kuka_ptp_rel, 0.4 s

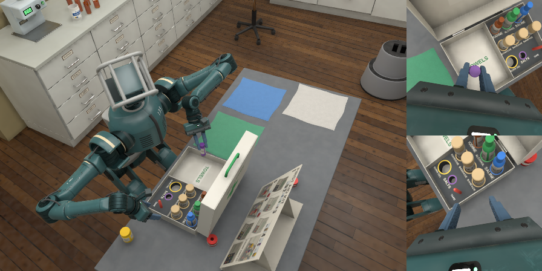R joints 102 91 -85 121 -61 82 -41, 352 -303 133, 14 49 -86, 96 -27 0, 65. L joints 120 42 -92 136 -88 72 62, 348 62 163, 41 -28 -87, -58 -81 -1, 23. Torso joints 253. Base. Camera 991 -715 1343, -42 52 -74, 82 56 -8

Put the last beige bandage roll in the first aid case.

R: PTP_REL {A1 -0.69, A2 8.95, A3 0.68, A4 -2.82, A5 3.18, A6 7.72, A7 -14.45}
R: GRIP(70.3)
L: PTP_REL {A1 -2.93, A2 -17.03, A3 1.11, A4 -7.31, A5 -2.46, A6 -4.41, A7 -2.09}
L: GRIP(18.2)
